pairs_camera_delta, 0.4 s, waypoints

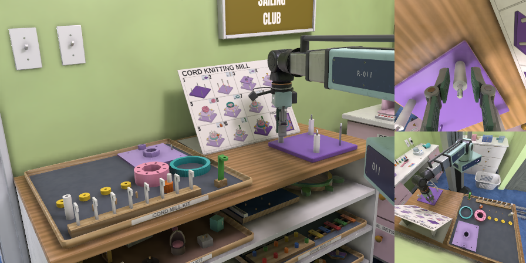R 278 -4 1248, 5 96 28, 2 -28 96, 32. Base. Camera 421, -5 -96 -28

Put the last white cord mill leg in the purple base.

position x=-2 y=-29 z=-8 rotation rx=+0.0 ry=+0.0 rz=+0.1 | base forward=+0 left=+0 turn_left=+0.0
